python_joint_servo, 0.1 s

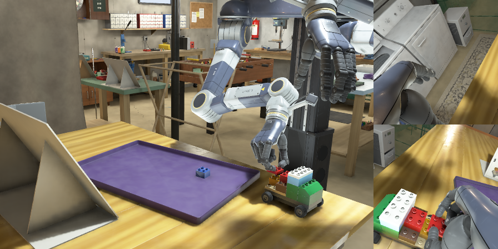R joints -29 39 -66 89 -5 -86 94, 307 246 1047, 2 35 -94, 99 13 7, 10, tips 18 29 106, 17 65 109, 7 44 66, -10 42 59, -21 40 53. L joints 82 97 -64 116 69 -108 96, 406 402 1299, 15 -7 -99, -39 -92 1, 96, tips 15 12 123, 21 -106 124, 4 -106 125, -13 -107 122, -28 -104 102. Torso joints 751. Base. Camera 1008 854 1426, -54 -80 -27, -83 56 1
right.servo_j([-0.503, 0.679, -1.149, 1.559, -0.092, -1.500, 1.644])
right.gripper.move(0.010)
right.move_thumb(0.018, 0.029, 0.106)
right.move_index(0.017, 0.065, 0.109)
right.move_middle(0.007, 0.044, 0.066)
right.move_ring(-0.010, 0.042, 0.059)
right.move_little(-0.021, 0.040, 0.053)
left.servo_j([1.424, 1.697, -1.112, 2.017, 1.201, -1.884, 1.670])
left.gripper.move(0.096)
left.move_thumb(0.015, 0.012, 0.123)
left.move_index(0.021, -0.106, 0.124)
left.move_middle(0.004, -0.106, 0.125)
left.move_ring(-0.013, -0.107, 0.122)
left.move_little(-0.028, -0.104, 0.102)
torso.move(0.751)
base.move(0.000, 0.000, 0.000)

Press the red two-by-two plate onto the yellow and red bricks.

right.servo_j([-0.490, 0.681, -1.167, 1.558, -0.085, -1.485, 1.652])
right.gripper.move(0.000)
right.move_thumb(0.018, 0.033, 0.104)
right.move_index(0.018, 0.060, 0.106)
right.move_little(-0.021, 0.041, 0.053)
left.servo_j([1.424, 1.697, -1.111, 2.016, 1.202, -1.884, 1.669])
